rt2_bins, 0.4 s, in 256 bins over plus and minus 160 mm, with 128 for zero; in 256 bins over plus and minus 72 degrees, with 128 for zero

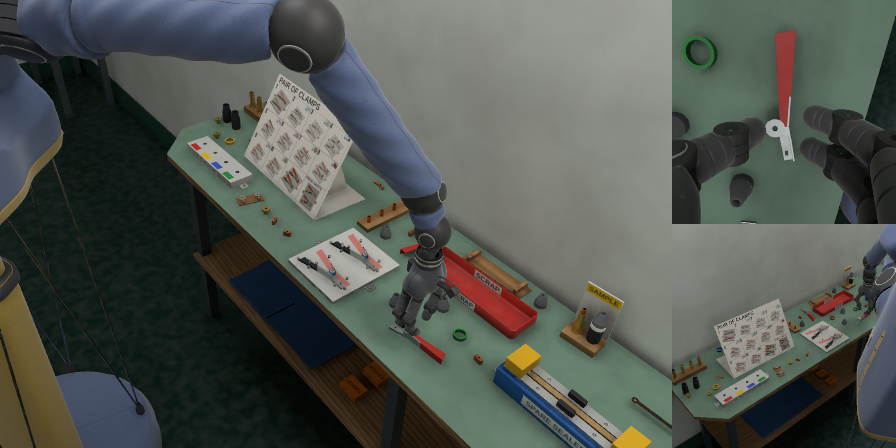R 86 -1032 81, 0 0 -100, -80 60 0, 30, tips 0 -27 177, 15 25 178, -15 25 178. Base. Camera -939 -1015 1163, 77 14 -63, 20 -98 2

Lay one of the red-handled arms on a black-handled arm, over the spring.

0 122 120 93 128 128 128 205 128 128 128 128 128 128 128 128 128 128 128 128
